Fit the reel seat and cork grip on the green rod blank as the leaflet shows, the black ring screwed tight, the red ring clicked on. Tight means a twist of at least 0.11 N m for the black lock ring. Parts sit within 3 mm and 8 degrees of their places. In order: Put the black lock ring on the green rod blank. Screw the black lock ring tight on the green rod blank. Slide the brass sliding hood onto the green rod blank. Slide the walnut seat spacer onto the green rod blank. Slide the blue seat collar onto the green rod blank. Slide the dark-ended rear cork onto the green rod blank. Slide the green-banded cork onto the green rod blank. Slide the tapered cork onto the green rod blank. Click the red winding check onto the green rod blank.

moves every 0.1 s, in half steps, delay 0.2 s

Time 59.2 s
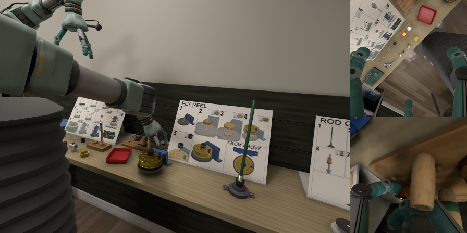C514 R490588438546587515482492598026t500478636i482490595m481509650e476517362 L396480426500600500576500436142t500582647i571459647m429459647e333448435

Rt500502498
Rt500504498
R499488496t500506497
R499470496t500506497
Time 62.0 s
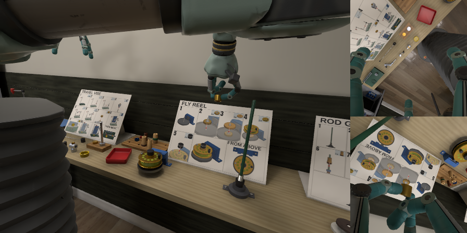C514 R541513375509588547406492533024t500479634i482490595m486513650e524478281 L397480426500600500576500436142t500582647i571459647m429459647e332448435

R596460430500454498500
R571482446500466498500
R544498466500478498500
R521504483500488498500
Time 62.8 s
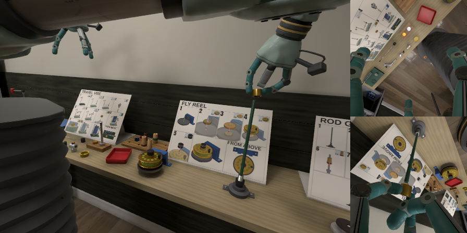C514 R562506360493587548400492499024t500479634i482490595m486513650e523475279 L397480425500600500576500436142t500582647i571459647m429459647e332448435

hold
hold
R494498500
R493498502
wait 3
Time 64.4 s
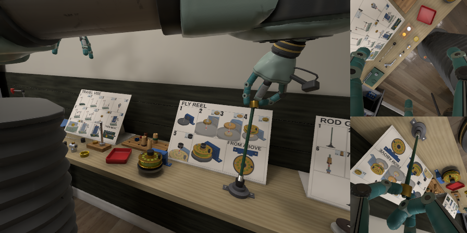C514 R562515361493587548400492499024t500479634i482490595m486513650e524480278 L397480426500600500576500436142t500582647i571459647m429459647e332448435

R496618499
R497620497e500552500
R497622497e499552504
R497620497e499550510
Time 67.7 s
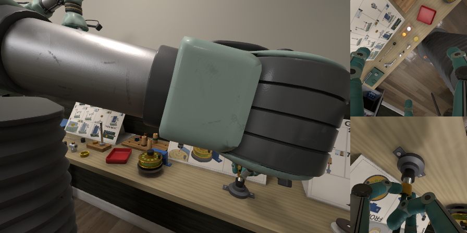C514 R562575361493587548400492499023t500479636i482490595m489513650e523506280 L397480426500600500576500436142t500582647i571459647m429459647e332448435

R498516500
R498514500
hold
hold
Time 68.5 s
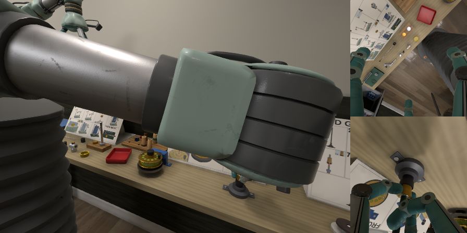C514 R562579361493587548400492499022t500480635i482490595m490513650e522508281 L397480426500600500576500436142t500582647i571459647m429459647e332448435

Rm493496500
R496496499t500494501m493497500
Rt500497501m495500500
Rm497503500
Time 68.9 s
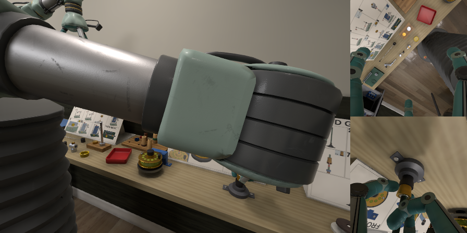C514 R562579361493587548400492499029t500472637i482490595m484511650e522508281 L397480426500600500576500436142t500582647i571459647m429459647e332448435

Rm497503499
Rm497502499
Rm496502499
Rm496502499
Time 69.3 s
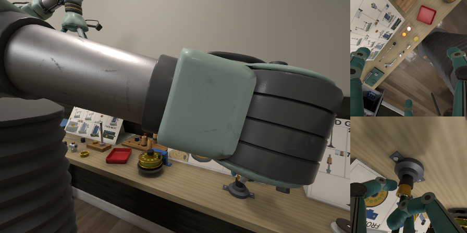C514 R562579361493587548400492499034t500470638i482490595m480512649e522508281 L397480425500600500576500436142t500582647i571459647m429459647e332448435

Rm496502499
Rm496502499
Rm497501499
Rm499500499
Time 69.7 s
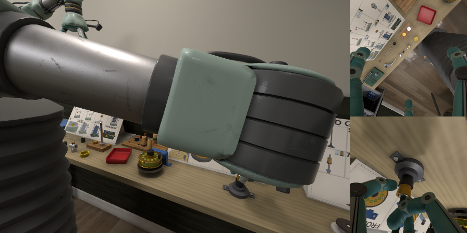C514 R562579361493587548400492499037t500470638i482490595m476515648e522508281 L397480426500600500576500436142t500582647i571459647m429459647e332448435

R492494492m500500499
R483490477
R465482460
R445474447500502500500t500501500
R426472467502504500500
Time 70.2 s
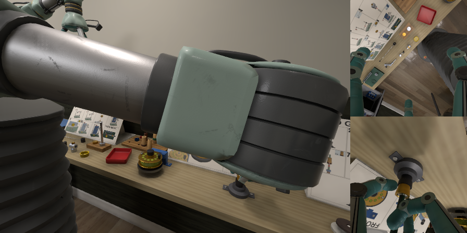C514 R562579361493587548400492499038t500470638i482490595m474515647e522508279 L397480426500600500576500436142t500582647i571459647m429459647e332448435

R412476515502508500500
R406482563504510501500
R404484593504512499500
R404486603504512499500
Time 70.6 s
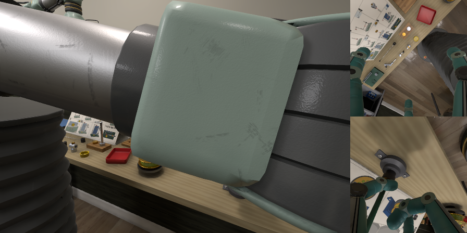C514 R551575355494587548400492501037t500470638i482490595m474515647e521505267 L397480425500600500576500436142t500582647i571459647m429459647e332448435

R404484603504514499500
R404484603504514499500e507506578
R404484603504514499500
R404486603504514499500
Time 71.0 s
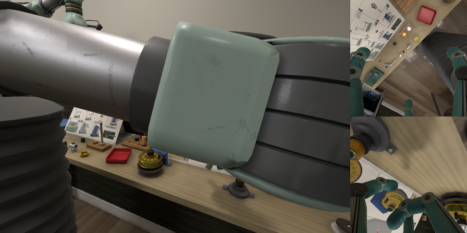C514 R538574369497586550401493507037t500471638i482490595m474515647e522506274 L397480426500600500576500436142t500582647i571459647m429459647e333448435

R404486603504514499500
R406486604506514500500
R406486604506514500500
R404488602504514499500e477518614
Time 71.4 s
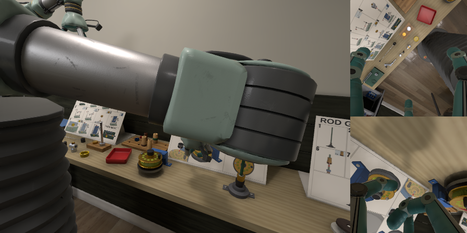C514 R521572388502585552401493516037t500471638i482490595m474515647e523508288 L397480426500600500576500436142t500582647i571459647m429459647e332448435

R404486602504514499500e471510621
R404486602505514497500
R404486602505514497500
R404488602505512497500
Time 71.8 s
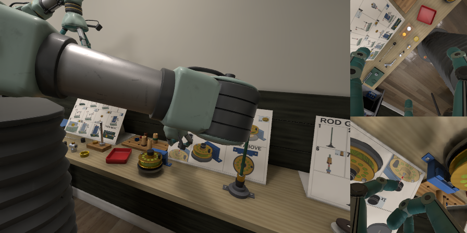C514 R506570406507584554403493523037t500471638i482490595m474515647e520511306 L397480426500600500576500436142t500582647i571459647m429459647e332448435

R406486602504514499500
R406486602504514499500e430504621
R406486602504514499500e422500619
R406486602505512497500e413500616
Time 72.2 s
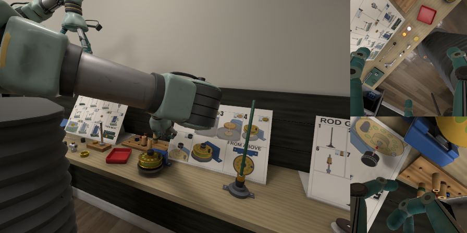C514 R491568423512583555405494530037t500471638i482490595m474515647e512512326 L396480426500600500576500436142t500582647i571459647m429459647e332448435

R404486602506512500500e407486613
R408494596506512500500e400484609
R415504592504512499500e395490597
R432520572504510499500e409498574
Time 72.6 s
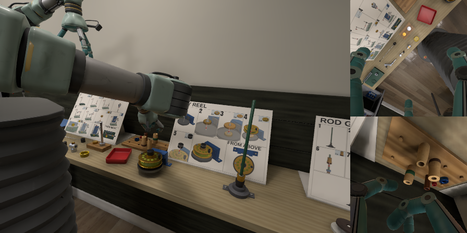C514 R477567438516581556407493536037t500471638i482490595m474515647e499512346 L396480426500600500576500436142t500582647i571459647m429459647e332448435

R456534544e431508551
R479534519502504499500
hold
R498508500
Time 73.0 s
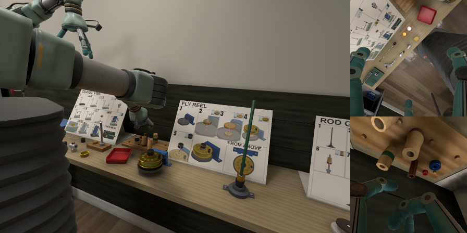C514 R464568453520580556410493542037t500471638i482490595m474515647e484510359 L396480426500600500576500436142t500582647i571459647m429459647e333448435

hold
R499498498
hold
hold
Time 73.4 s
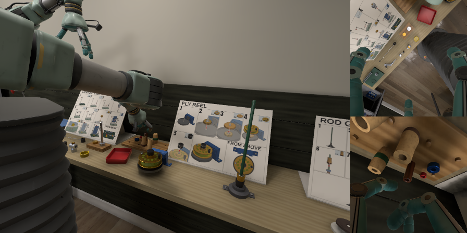C514 R463572455521580557410493543037t500471638i482490595m474515647e482511360 L397480426500600500576500436142t500582647i571459647m429459647e333448435

hold
R501496494
R503496495
R503496495
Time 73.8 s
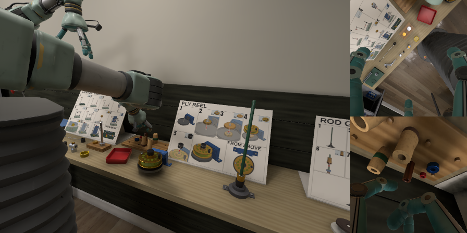C514 R462573455521580557410493543037t500471638i482490595m474515647e482511360 L396480426500600500577500436142t500582647i571459647m429459647e333448435

hold
hold
R500510498
R502526500
R500542500
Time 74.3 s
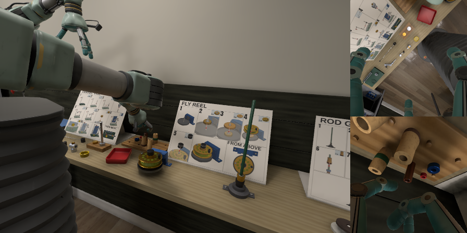C514 R463572455521580557410493543037t500471638i482490595m474515647e482511360 L396480426500600500576500436142t500582647i571459647m429459647e333448435

R500546500
R500542498
R500534498
hold
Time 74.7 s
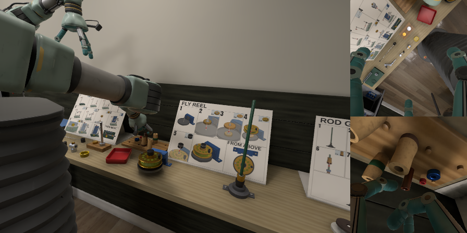C514 R463578455521580557410493543037t500471638i482490595m474515647e480515360 L396480426500600500576500436142t500582647i571459647m429459647e333448435

R499508496
hold
hold
hold
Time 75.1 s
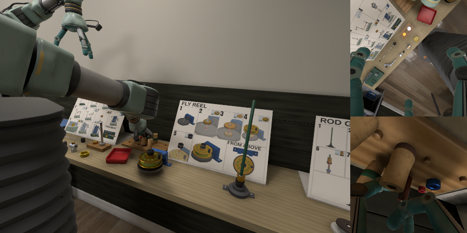C514 R463583455521580557410493543037t500471638i482490595m474515647e479519359 L396480426500600500576500436142t500582647i571459647m429459647e333448435

Rt500509499m504498501
Rm503498501
Rt500509499m503498501
Rt500507499m503498501
Rm503498501
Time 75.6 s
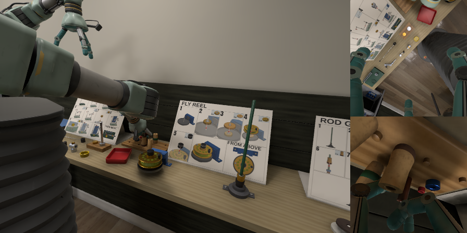C514 R463583455521580557410493543032t500477637i482490595m476514648e479519359 L396480426500600500576500436142t500582647i571459647m429459647e333448435

Rm504498501
hold
Rm504498500
Rm504498500
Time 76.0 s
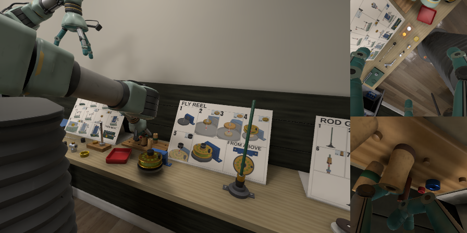C514 R463583455521580557410493543025t500483636i482490595m479512649e479519359 L396480426500600500576500436142t500582647i571459647m429459647e333448435

Rm504497500
Rt500500501m504497500
Rm505497499
Rt500500499m506496499
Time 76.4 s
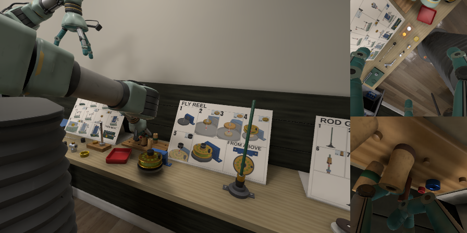C514 R463583455521580557410493543021t500484636i482490595m484510649e479519359 L396480426500600500576500436142t500582647i571459647m429459647e333448435

Rt500499499m506496498
R500486498t500498499
R500468498t500499499
R501440496t500501498
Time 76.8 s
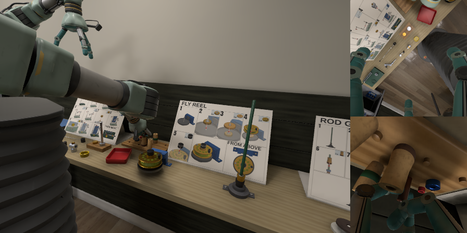C514 R463583455521580557410493543019t500482637i482490595m488508649e479519359 L396480426500600500576500436142t500582647i571459647m429459647e333448435

R501412496t500504498
R512396485500498500500t500507497
R531396467500496500500
R555406444500492500500e579436456
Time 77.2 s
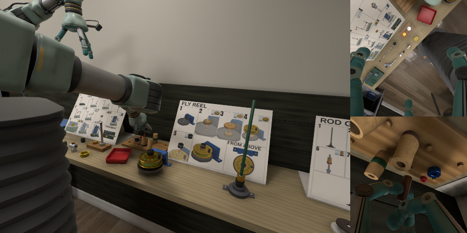C514 R463573455521580557410493543019t500482636i482490595m489508648e481514360 L396480426500600500576500436142t500582647i571459647m429459647e333448435

R576418427500490500500t500500501e596440431
R588426415500488500500t500500501
R593432410500486502500
R593434408500486502500t500501499
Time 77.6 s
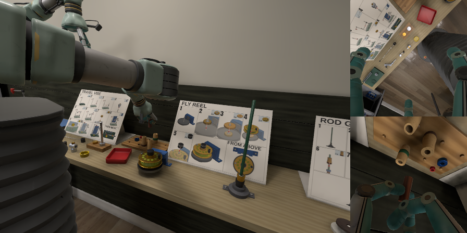C514 R472559447519579558408493539019t500484636i482490595m488509649e493503353 L396480426500600500576500436142t500582647i571459647m429459647e333448435

R593434408500486500500t500502498
R592436408500486500500
R593436408500486500500e563462390
R593436408500486500500
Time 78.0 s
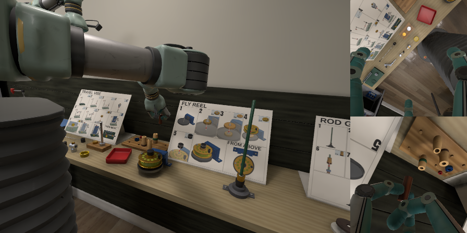C514 R487548432514579559405493532019t500483636i482490595m489509649e509497337 L396480426500600500576500436142t500582647i571459647m429459647e332448435

R595434409500486500500
R593436408500486500500
R593436408500486500500
R593436410500486500500
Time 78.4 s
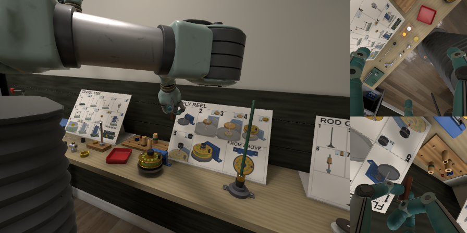C514 R503538417509579560403493524019t500483636i482490595m489509649e519490317 L396480426500600500576500436142t500582647i571459647m429459647e332448436

R593436410500486500500
R593436410500486500500
R593436408500486500500
R593434408500486500500
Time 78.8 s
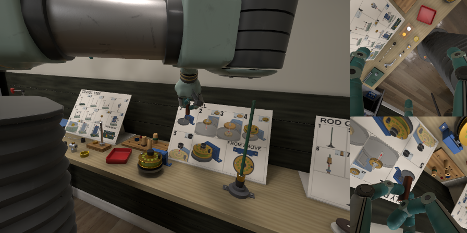C514 R518528403505579561402493517019t500483636i482490595m489509649e523486299 L397480426500600500576500436142t500582647i571459647m429459647e332448436

R593434408500486500500
R593434410500486500500
R591436410500486500500
R591436412498486500500
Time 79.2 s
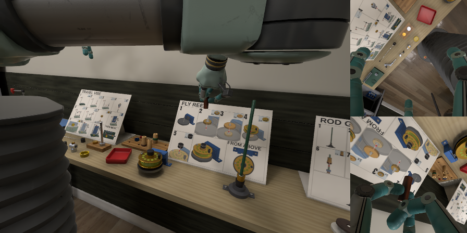C514 R534518388500579561401493509019t500483636i482490595m489509649e524483284 L397480426500600500576500436142t500582647i571459647m429459647e332448436

R591436412500486500500
R591436412500486500500
R589436411500486500500
R577450423500488500500
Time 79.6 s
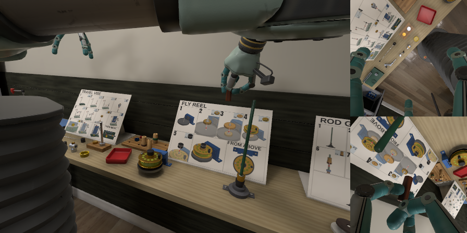C514 R549508373495579560400493501019t500483636i482490595m489509649e524479276 L397480426500600500576500436142t500582647i571459647m429459647e332448436

R556474442
R534494465499494498500
R515502483
hold
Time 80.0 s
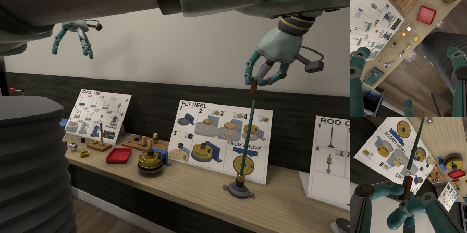C514 R561501361491579560400492495019t500483636i482490595m489509649e523475275 L397480425500600500576500436142t500582647i571459647m429459647e332448436

hold
hold
hold
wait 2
R494496500
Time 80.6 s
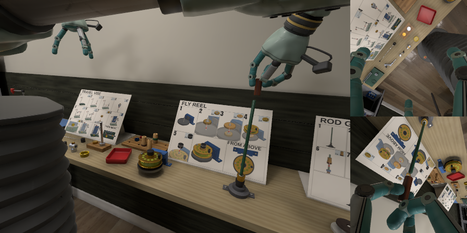C514 R563501360491580560400493494019t500483636i482490595m489509649e523475275 L397480425500600500576500436142t500582647i571459647m429459647e332448436

hold
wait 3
R496500501
R498504501
R497508503
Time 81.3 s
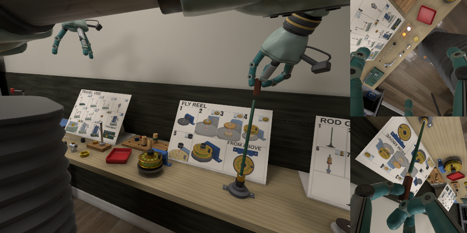C514 R562501360491580560400493494019t500483636i482490595m489509649e523475275 L397480425500600500576500436142t500582647i571459647m429459647e332448436

R497508503
R495510503
R496510501
R496510499
